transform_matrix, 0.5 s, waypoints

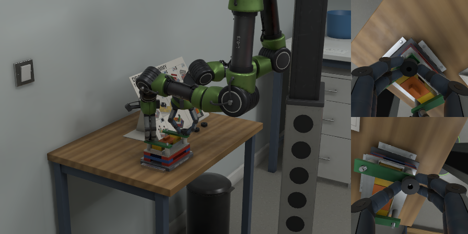R 317 -38 113, -4 -1 -100, -99 -12 5, 21, tips 0 -20 144, 12 18 145, -12 18 146. L 428 51 114, -3 3 -100, 42 -91 -4, 20, tips 0 20 144, 12 -18 145, -12 -17 145. Base. Camera -143 1820 848, 24 -91 -34, -97 -26 0
right matrix: 0.116 -0.992 -0.045 0.317 -0.993 -0.116 -0.014 -0.038 0.008 0.046 -0.999 0.113; gripper: 0.021; thumb: 0.000 -0.020 0.144; index: 0.012 0.018 0.145; middle: -0.012 0.018 0.146
left matrix: 0.909 0.415 -0.028 0.428 0.416 -0.909 0.034 0.051 -0.011 -0.042 -0.999 0.114; gripper: 0.020; thumb: 0.000 0.020 0.144; index: 0.012 -0.018 0.145; middle: -0.012 -0.017 0.145
base: 0.000 0.000 0.000

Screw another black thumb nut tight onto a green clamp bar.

right matrix: -0.581 -0.813 -0.035 0.317 -0.814 0.581 0.021 -0.039 0.003 0.040 -0.999 0.113; gripper: 0.004; thumb: 0.000 0.001 0.135; index: 0.012 -0.001 0.139; middle: -0.012 -0.001 0.138
left matrix: 0.954 -0.301 0.006 0.427 -0.301 -0.953 0.034 0.051 -0.004 -0.035 -0.999 0.114; gripper: 0.004; thumb: 0.000 -0.001 0.135; index: 0.012 -0.001 0.139; middle: -0.012 0.001 0.139
base: 0.000 0.000 0.001
